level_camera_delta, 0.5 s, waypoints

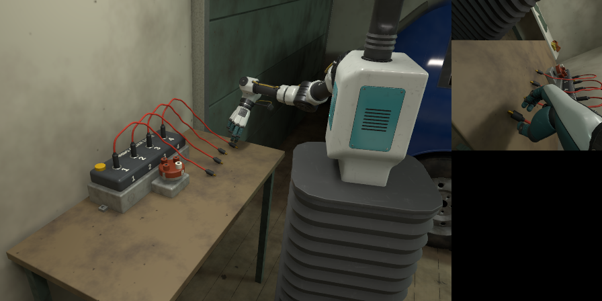R 63 694 1441, -31 95 7, -23 0 -97, 29, tips 15 25 124, 24 69 126, 6 69 126, -10 40 66, -21 39 60. Base. Camera 1567, 1 47 88, 100 -3 0

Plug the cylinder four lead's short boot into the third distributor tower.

R483529499501498502501t500500499i500500500m500500500r500500500l501500500 B500500500
